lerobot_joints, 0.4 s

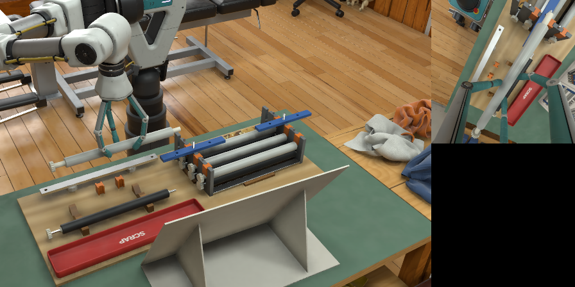R joints 104 66 -80 106 -83 104 -140, 487 -295 172, 0 1 -100, 100 0 0, 46, tips 0 -8 200, 33 22 200, -33 22 199. Torso joints 246. Base. Camera 1524 -677 958, -69 44 -58, 51 86 4
{"j1.pos": 103.7, "j2.pos": 66.1, "j3.pos": -80.4, "j4.pos": 105.5, "j5.pos": -83.5, "j6.pos": 103.7, "j7.pos": -139.6, "grip.pos": 26, "thumb_x.pos": 0.0, "thumb_y.pos": -8.2, "thumb_z.pos": 200.0, "index_x.pos": 33.2, "index_y.pos": 21.9, "index_z.pos": 199.6, "middle_x.pos": -32.9, "middle_y.pos": 22.2, "middle_z.pos": 199.1, "t1.pos": 246.1, "forward.pos": 0.0, "left.pos": 0.0, "turn_left.pos": 0.0}

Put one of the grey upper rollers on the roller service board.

{"j1.pos": 102.0, "j2.pos": 71.8, "j3.pos": -82.1, "j4.pos": 100.7, "j5.pos": -86.8, "j6.pos": 101.5, "j7.pos": -150.6, "grip.pos": 18, "thumb_x.pos": 0.0, "thumb_y.pos": 18.0, "thumb_z.pos": 188.5, "index_x.pos": 21.5, "index_y.pos": 4.9, "index_z.pos": 195.8, "middle_x.pos": -19.5, "middle_y.pos": 4.1, "middle_z.pos": 194.6, "t1.pos": 247.6, "forward.pos": 0.0, "left.pos": 0.0, "turn_left.pos": 0.0}
